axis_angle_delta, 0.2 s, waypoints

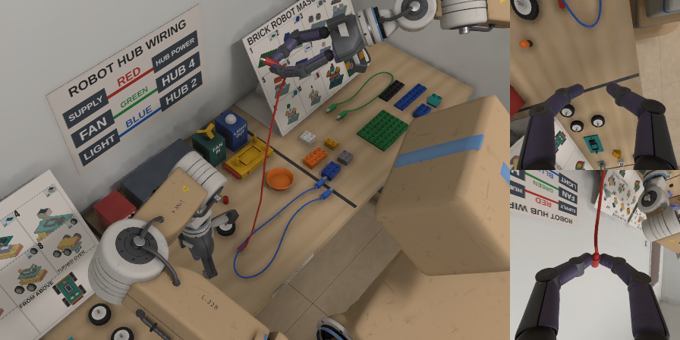R 442 -11 537, 52 74 -41, -82 58 1, 6, tips 0 -10 145, 0 12 146. L 399 215 147, 0 1 -100, -99 14 0, 30, tips 0 23 146, 0 -23 146. Base. Camera -103 461 1152, 49 -38 -78, -62 -79 -1

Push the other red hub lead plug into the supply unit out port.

right position: 0.7 6.2 4.0; rotation: 0.77 -0.64 -0.06 0.7; gripper: 0.0; thumb: 0.0 2.3 -1.3; index: 0.0 -3.5 -2.2
left position: 0.0 0.0 0.0; rotation: -0.33 0.06 0.94 0.5; gripper: 3.1; thumb: 0.0 0.0 0.0; index: 0.0 0.0 0.0
base: 0.0 0.1 0.0
